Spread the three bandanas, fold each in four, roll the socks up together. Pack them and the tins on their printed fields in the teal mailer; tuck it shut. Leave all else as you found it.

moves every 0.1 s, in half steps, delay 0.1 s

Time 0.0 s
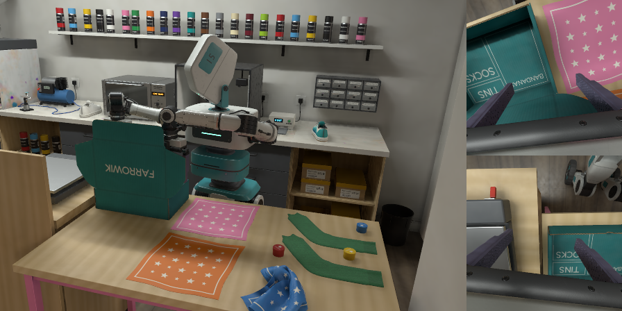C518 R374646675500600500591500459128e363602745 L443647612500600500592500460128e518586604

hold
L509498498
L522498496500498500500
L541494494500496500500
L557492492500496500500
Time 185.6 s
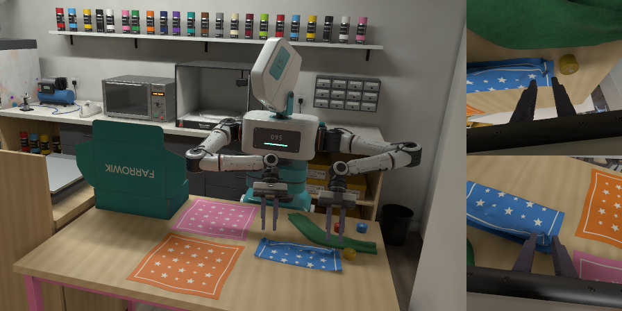C518 R542673560496575434400500506030e469626612 L597673541488578439598501482030e678608599

R486462518503500500500 L494462489526486498500
R485458517504500499500e487472503 L493460488528484497500
R487458515506500501500e490468500 L492458486526484498500
R488460514 L491460489526484498500
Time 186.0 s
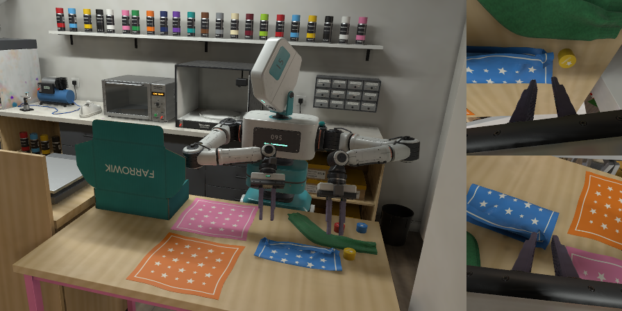C518 R539664564496576436400500506030e467621612 L596664539495588453600502493030e671601593

R490464513503500500500 L493464490523486497500
R489470511504500499500 L493468490519488498500
R492478509e492480503 L494476492514490499500
R495484506e494476502 L496484495510494500500
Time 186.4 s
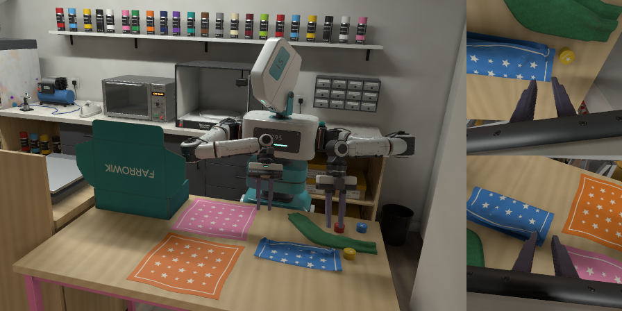C518 R536656567497578438400500506030e465617613 L595656537501595469600500504030e663595587

R498492504 L499492498504496499500
hold
hold
hold
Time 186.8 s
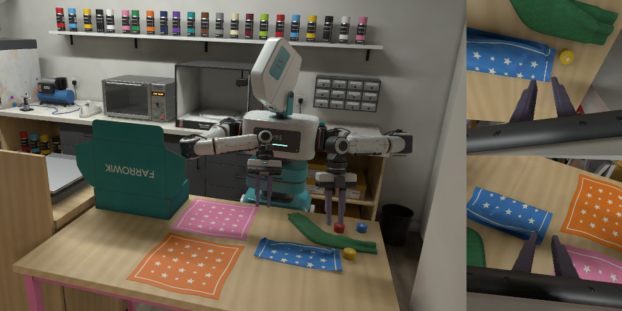C518 R536654568497579438400500506030e464614613 L594654536502597474600500508030e661594585

R500500497501498502500 L502502499501498502500
R502502496504492502503 L502504499502492503503
R504506495504486502500 L501506502505486504500
R504508492504480502506 L501508502506482505506
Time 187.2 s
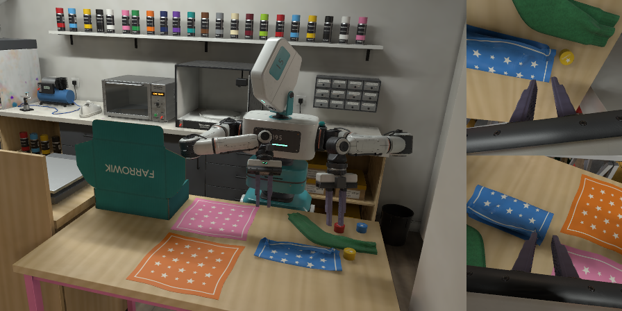C518 R536654567498580439400499501030e464613613 L594654536502597475599501512030e661594585

R506510491505474504500 L502510503508480507500
R507510490506472505503 L502512503509476508505
R507510490508472504500 L502512503509474508500
R507510490508472504500 L502510503509476508503
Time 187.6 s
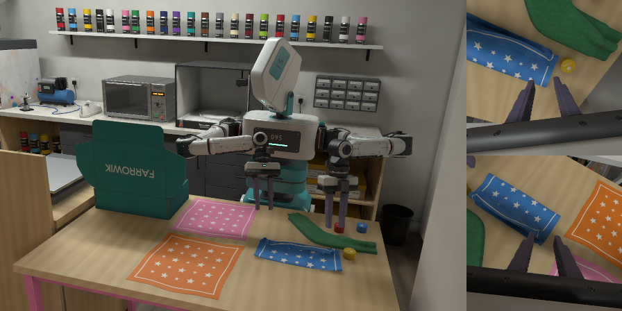C518 R537656565507582444402496482039e460614616 L595656537500598482596505529039e660595585

R507510490506472505500 L502510503510476507500
R507510490506472505505 L502510503510474507503
R506510491508472504500 L501510502509474508500
R506510491508472504503 L501510502509476508500
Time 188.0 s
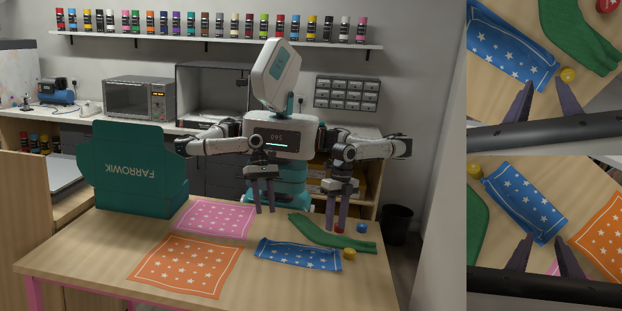C518 R538659563515586451408494461044e458615617 L595659537498599489588507547045e660597585

R506510491506472505500 L502512503510476510500
R506510491506470505503 L502512503510474510505e505502504
R506510491506470505500 L501510502509474508500
R506510491506472505503 L501508502509474508503
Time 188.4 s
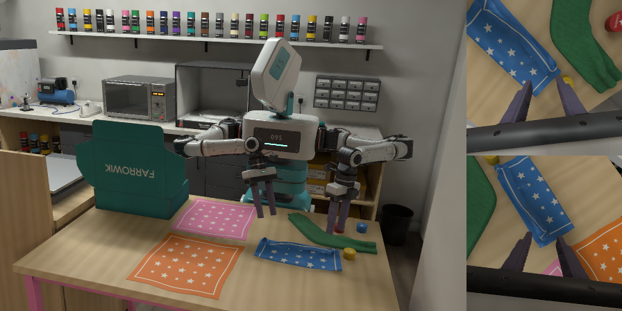C518 R540661561522589460419493441050e457615617 L596661538492600495576509564050e661598585

R504510492508472507500 L502510503510476507500
R504510492508472507500 L501510502510476507503
R506510491508472504500 L501510502509474508500
R504510492508472504505 L501510502509474508503
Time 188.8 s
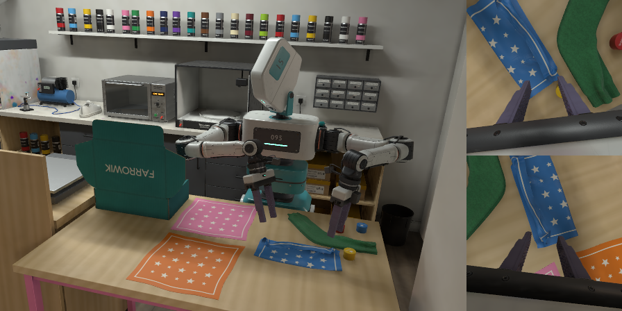C518 R541663559525592470434494425053e460616616 L596663538487599501562508578056e662600585

R504510492506470505500 L501510502509474508500
R503510490506470505503 L501510502509474508500
R503510490506472505500 L501510502510476507500
R504508492506474505503 L501510502510478507505
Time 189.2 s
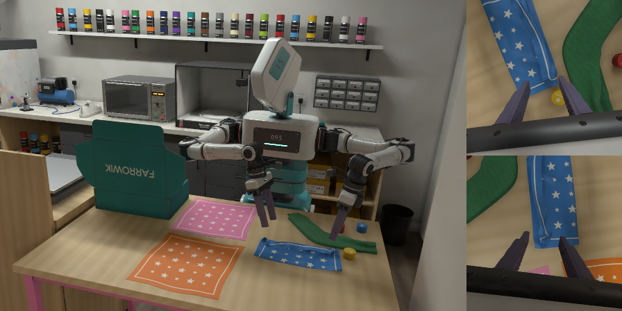C518 R542665557528594482453497412061e463616614 L596665539480598505545505589059e664602587

R502508493506476505500 L501508502508478507500
R502506493505478504500 L500508500505480506500
R501506494502484503500 L500506500505486506500
R499504496501490502500 L500504500505490504500
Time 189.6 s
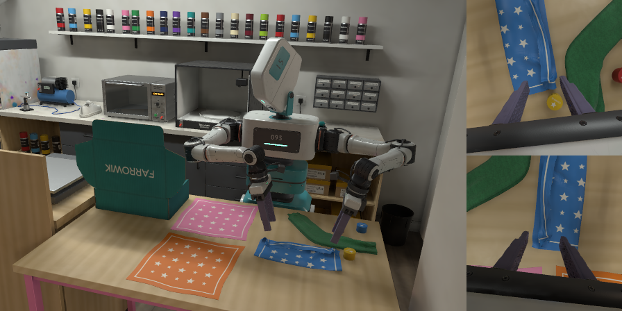C518 R542667555527596491469500405064e469616611 L596667539475596507530501595064e666603588

R502502499501494502500
hold
hold
hold
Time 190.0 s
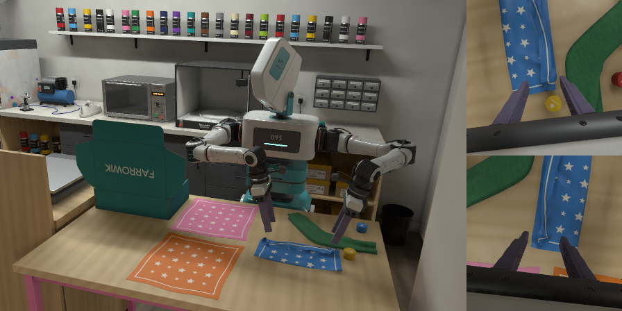C518 R542668555526596493473500404064e470616610 L596668539473596508527500596064e666604588

R506506498 L497506502
R515516493500500500495 L491516504500500500495
R526526491 L486524505
R533530487499500498491 L485530507500500500491
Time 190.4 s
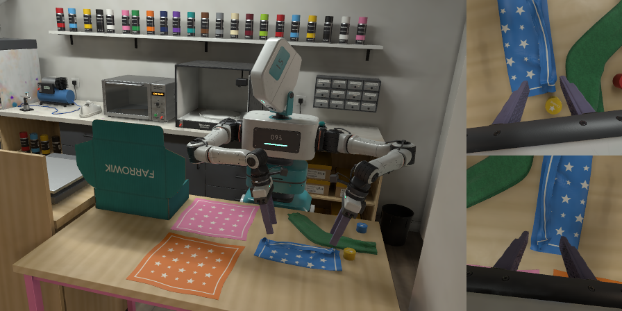C518 R544670554526596493473500404064e472616609 L595670539473596507527500596064e666604588

R536532488 L483532508e499504498
R533534490 L484532509e494500495
R524532492 L488532507e494504495
R514532495 L492530503e499512498
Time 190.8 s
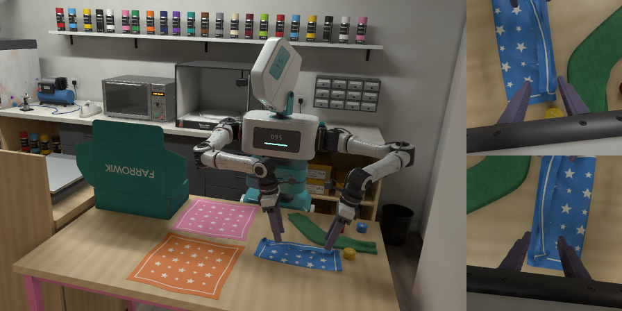C518 R552677552527596493473500404055e478619607 L592677541474596508527500596055e665605586

R508528497 L497526502
R504526502 L500526503
R502518506 L502518506
R501510512 L503510510
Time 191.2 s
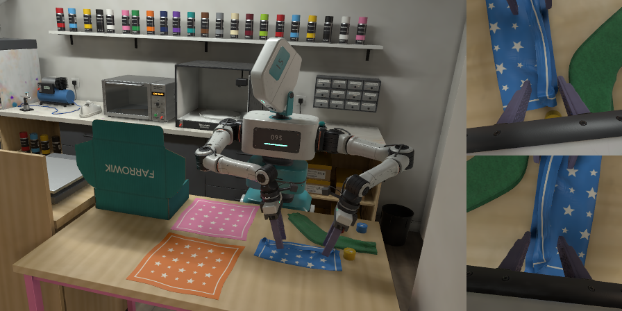C518 R553683551527596493473500404055e480622607 L591683542474596508527500596055e665608586

R504502515 L504502512
R504498515 L504498515
R504494515 L504496515
R503492513 L504492512
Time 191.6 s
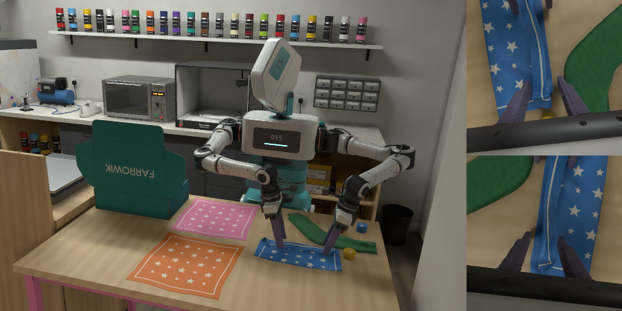C518 R554684554527596492473500404055e479623608 L592683545473596507527500596055e666608587

R504490512 L504490512
R504490512 L503490513
R504490515 L503490513
R504490515 L504490515
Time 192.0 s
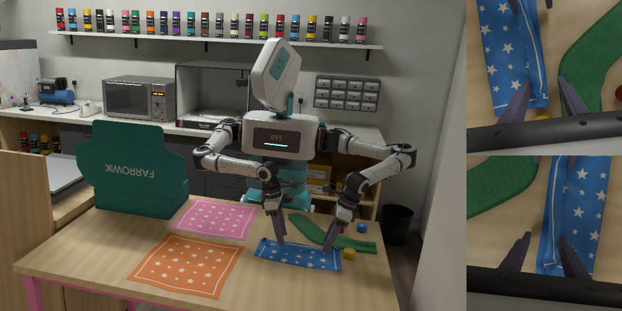C518 R555682557527596492473500404055e478623608 L592681547473596507527500596055e668608589

R504492515 L505492514
R504492515 L504492515
R504494515 L503494513
R504496515 L504496515
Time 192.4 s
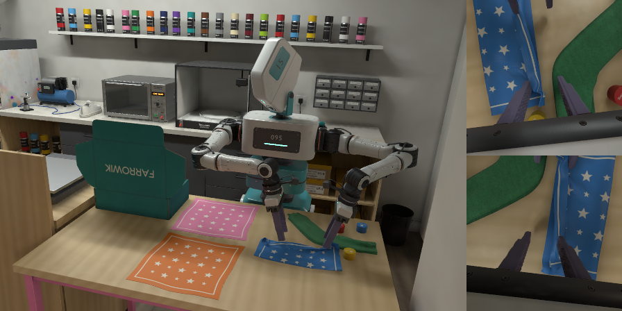C518 R556680560527596492473500404055e476622608 L593679551473596507527500596055e670607591

R504498512 L504498512
R503498508 L503498508
hold
L501500502
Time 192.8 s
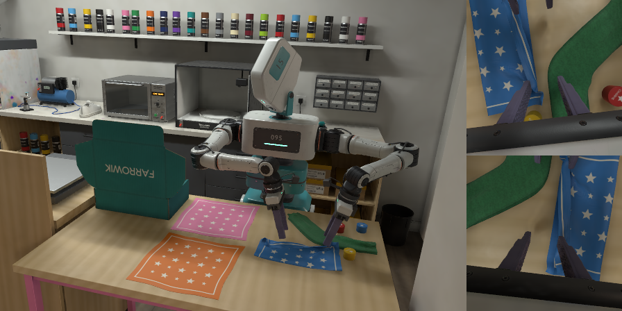C518 R556679563527596492473500404055e476622609 L594679553473596507527500596055e672607592

hold
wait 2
L500500503
L501498504
L502496509
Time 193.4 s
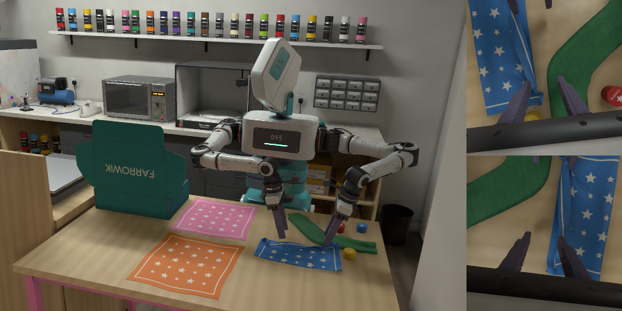C518 R556679563527596492473500404055e476622609 L594679553473596507527500596055e672607593

L503496510
L503498510
L503500510
L502504509
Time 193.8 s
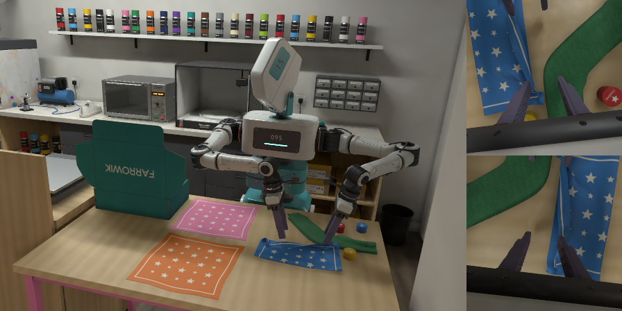C518 R556679563527596492473500404055e476622609 L595678555473596507527500596055e673607594

L500506507
L501510504
L501512502
L500510500
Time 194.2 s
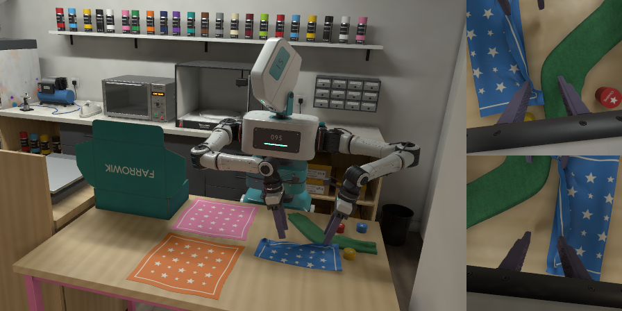C518 R556679563527596492473500404055e476622609 L595680557474596507527500596055e674608595

L500508500
hold
hold
hold
R498496501
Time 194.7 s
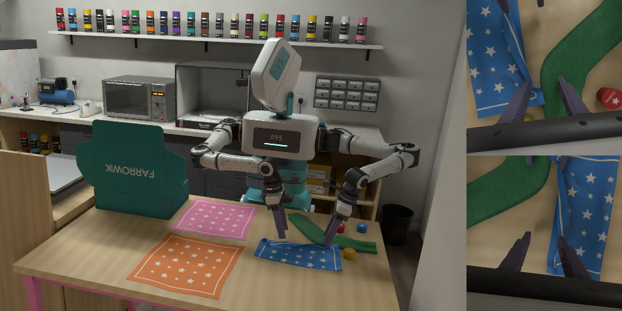C518 R556679563527596492473500404055e476622609 L595681557474596507527500596055e674608595

R495492504 L500500503
R492486503 L500500507
R491484502 L502500509
R492482503 L502502509
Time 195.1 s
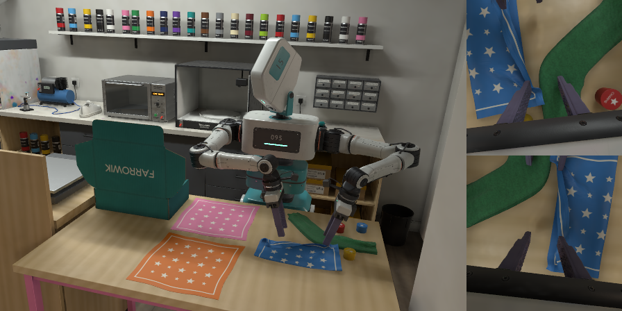C518 R555677563527596492473500404055e475621609 L595681558473596507527500596055e675608595

R492482503501498502500 L499502508
R491482504 L499500508
R490484503 L497500510
R483486501 L490500510
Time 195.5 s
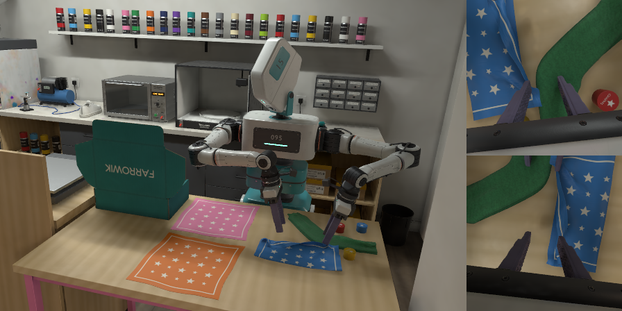C518 R553673564526596493474500404055e473619609 L595682560474596507527500596055e675608596

R479490499 L484502509
R476492498 L479502509
R473494498 L476502508e487492487
R470496497 L473500508
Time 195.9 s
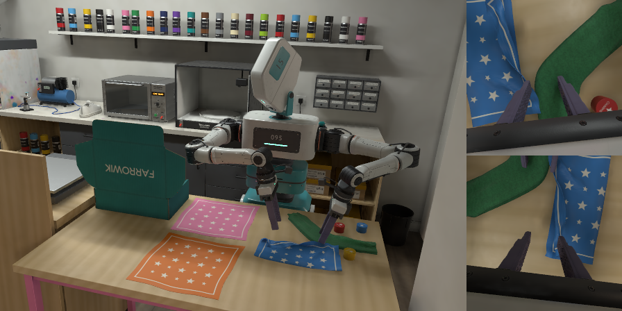C518 R549671564526596493474500404055e470618610 L591682562474596507527500596055e674608595

R472496499 L473500508
R472496499 L474502509
R473494498 L474502509
R475496497 L473502508
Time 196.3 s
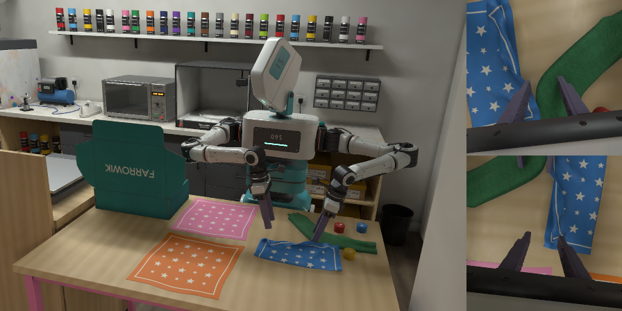C518 R542670563526596493473500404055e466617612 L586682564474596507527500596055e671607591

R478498497 L472502506
R482500496 L472502506
R485500497 L472502506
R485500497 L472502506
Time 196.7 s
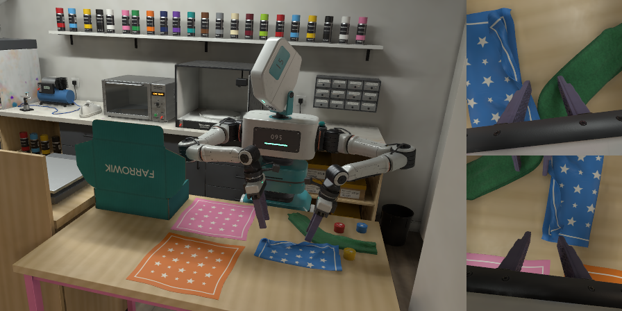C518 R538669563526596493473500404055e463617614 L579683565474596507527500596055e667607588

R485500497 L475502507
R488500497 L478502504
R492500499 L484502502
R494500499
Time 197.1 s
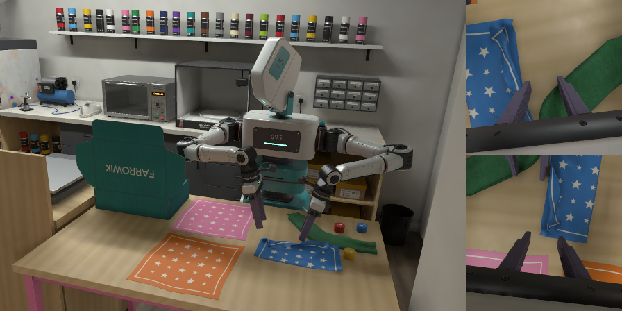C518 R535669562526596493473500404055e461617615 L574683566474596507527500596055e663607585

L498500501
hold
L500500500
hold
L503492498
L505484496
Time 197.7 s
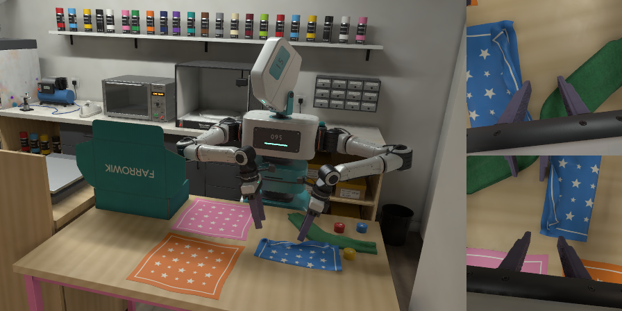C518 R534669562526596493473500404055e461617615 L574683566474596507527500596055e662607584

L507474492e510484507
L511468489
L517468482
L522472476
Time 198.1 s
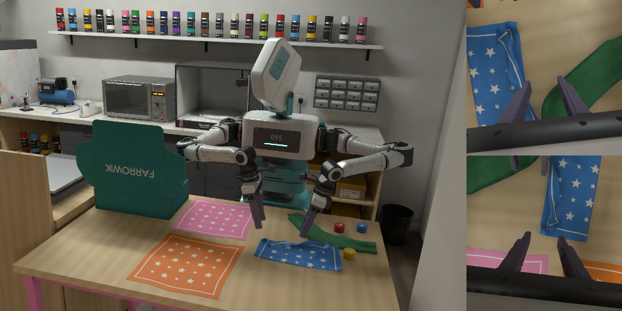C518 R534669562526596493473500404055e461617615 L575678565473596507527500596055e664605585

L527480469
L532486463500498500500
L532490460
L532492460
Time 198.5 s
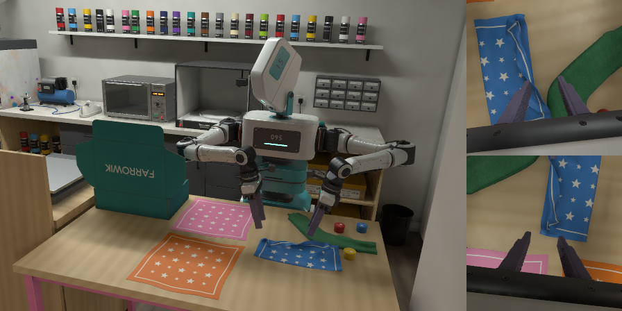C518 R534669562526596493473500404055e461617615 L581673558473596507526500596055e666604587

L529494463
L526494468
L520496477
L513498485
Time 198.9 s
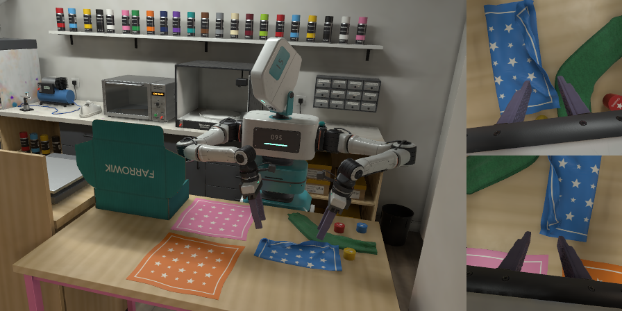C518 R534669562526596493473500404055e461617615 L588671550473596507526500596055e667605588

L507500492500500500500
hold
hold
L496502501
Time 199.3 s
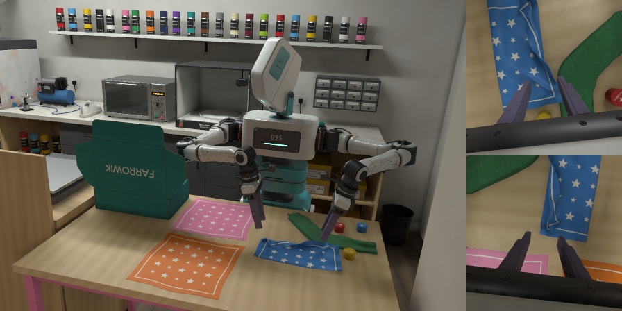C518 R534669562526596493473500404055e461617615 L589671548473596507526500596055e668605589

L489506506500500500496
L482510509
L477512510500500500493
L474516512
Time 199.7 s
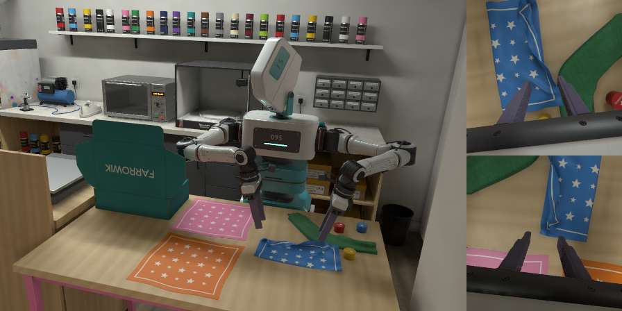C518 R534669562526596493473500404055e461617615 L587672549473596507526500596055e667605588

L473518513e488494491
L474522512e483498488
L477522510
L482526509500502500500
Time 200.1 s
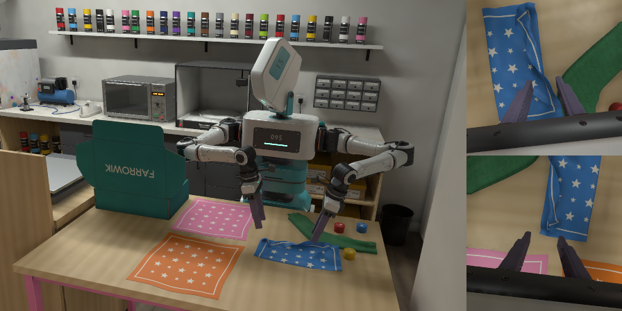C518 R534669562526596493473500404055e461617615 L581676552473596507526500596048e664605585

L488524504
L493520500
L496514501
hold
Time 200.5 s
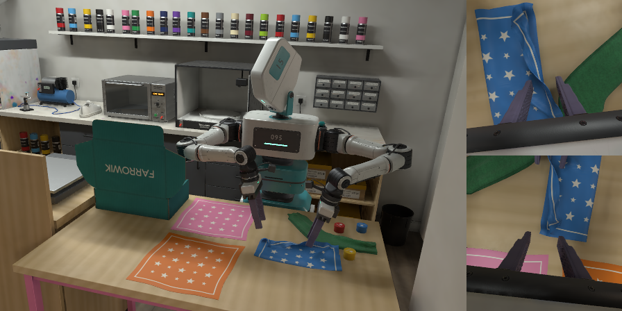C518 R534669562526596493473500404055e461617615 L578682553473596508527500596048e662607584

hold
L500500500
hold
L500500500500500500460
L500500500500500500460
L500500500500500500460
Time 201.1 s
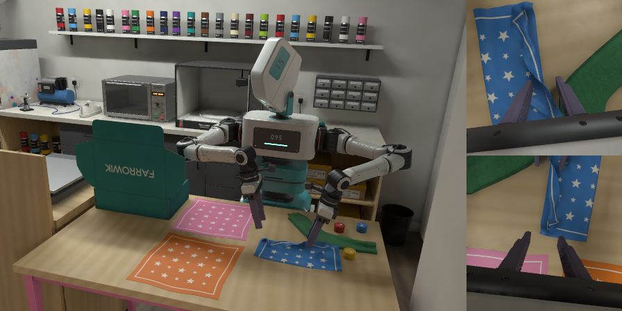C518 R534669562526596493473500404055e461617615 L578682553473596507527500596048e661607584

L500500500500500500460
L500500500500500500480
hold
hold
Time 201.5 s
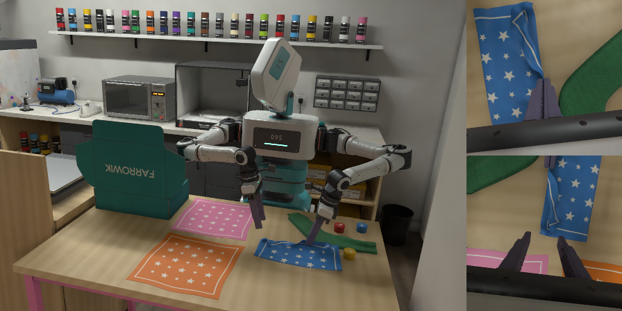C518 R534669562526596493473500404055e461617615 L578682553473596507527500596002e661607584

hold
L500496500
L499490498
L499484498
L499478496
L498474494500498500500
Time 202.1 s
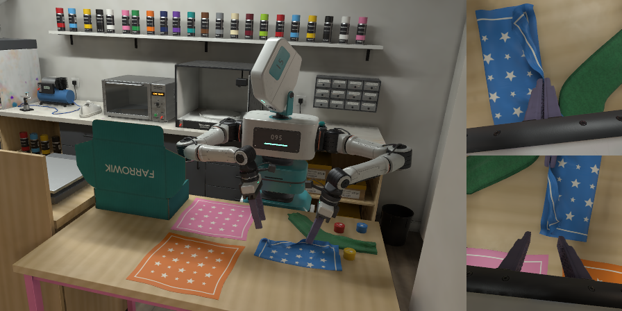C518 R534669562526596493473500404055e461617615 L578680553473596507527500596002e661607584

L498472494
L498472491
L496470488
L496470485
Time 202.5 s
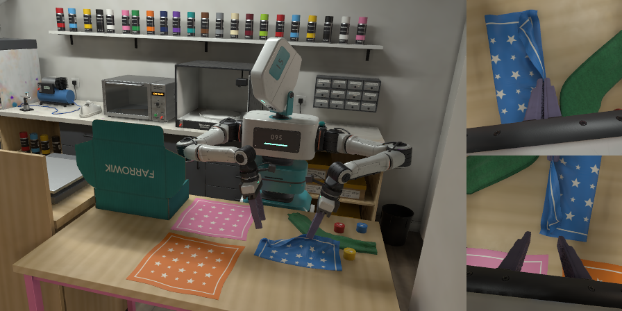C518 R534669562526596493473500404055e461617615 L578674551473596507526500596002e661605584

L496472485
L496474485
L495474484
L495476484
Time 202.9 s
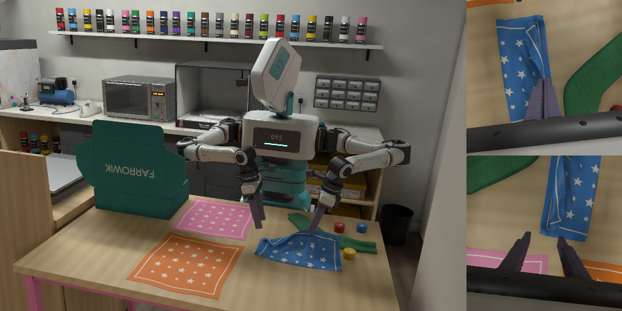C518 R534669562526596493473500404055e461617615 L577668548473596507526500596002e659602583

L495480486
L497486490
L500490493
hold
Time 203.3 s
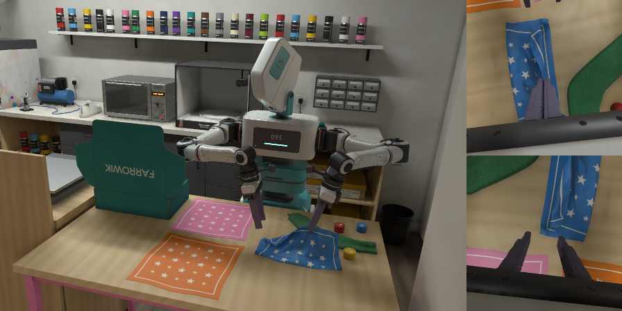C518 R534669562526596493473500404055e461617615 L576664545473596507527500596002e657601581

hold
hold
hold
hold
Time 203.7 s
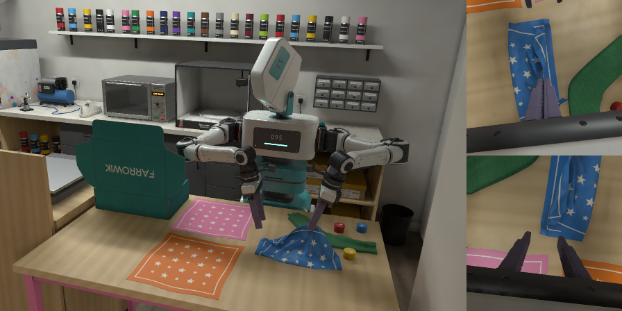C518 R534669562526596493473500404055e461617615 L576663545473596507526500596002e656601581

hold
hold
hold
hold
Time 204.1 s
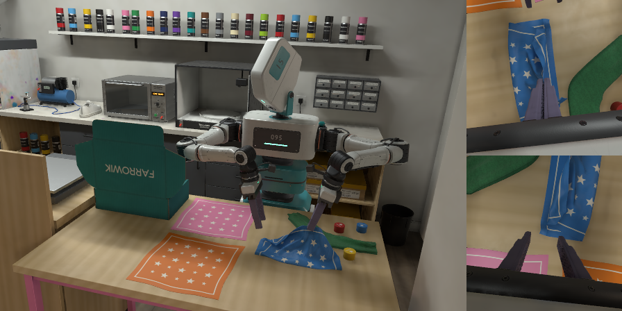C518 R534669562526596493473500404055e461617615 L576663545473596507526500596002e656601581

hold
hold
hold
hold
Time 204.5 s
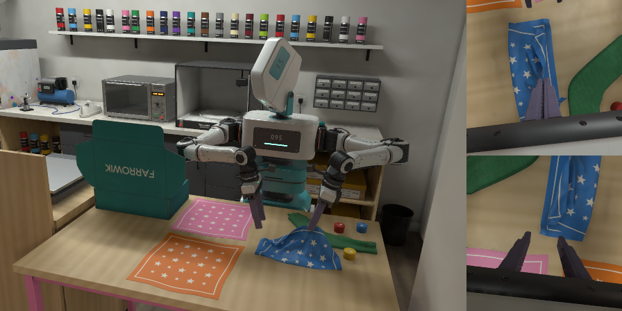C518 R534669562526596493473500404055e461617615 L576663545473596507526500596002e656601581

hold
R506496495499500496497
R513492490497500490500
R518490484496500485500
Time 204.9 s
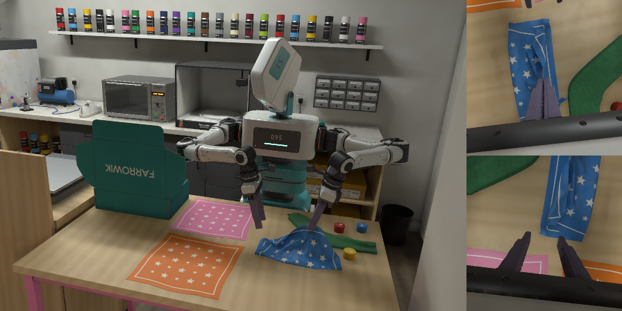C518 R535669562527596493474500404055e461617615 L576663545473596507526500596002e657601581

R523486477494500482500
R528482474494500479492
R529482475493500478488
R530484477494500479500
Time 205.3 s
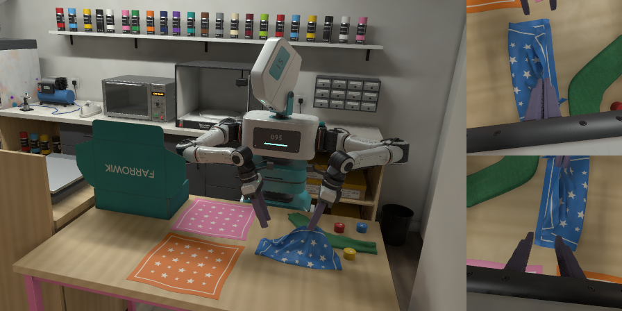C518 R540666557540591489474500404044e460620616 L576663545473596507526500596002e657601581

R529490478495502484500
R529502483497500490500
R530510487498500494500
R530516490
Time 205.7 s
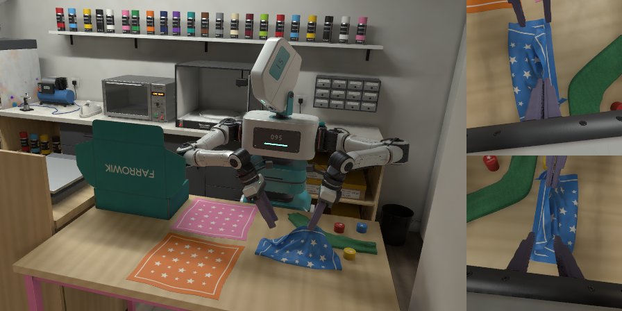C518 R546664552550585486473500404040e462623615 L576663545473596507526500596002e656601581

R528518491
R528522491
R527524492
R522526493
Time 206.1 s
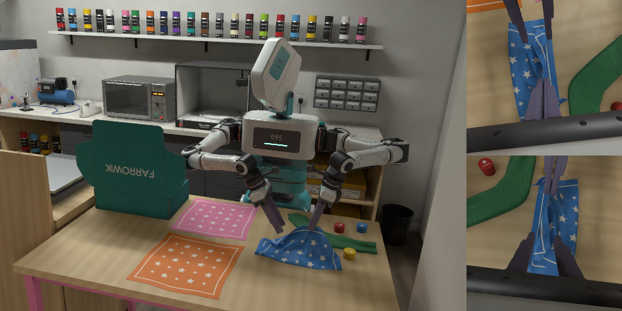C518 R553668550551585486473500404040e467625613 L576663545473596507526500596002e656601581

R516530495
R513532497
R513530497
R510522497
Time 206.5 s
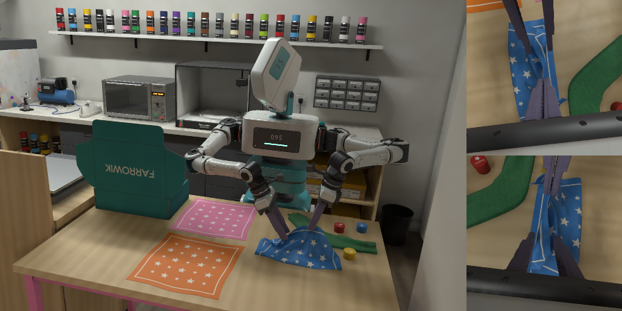C518 R557675549551585486473500404040e470628612 L576663545473596507526500596002e656601581

R506516498
R503508498
hold
R500500500
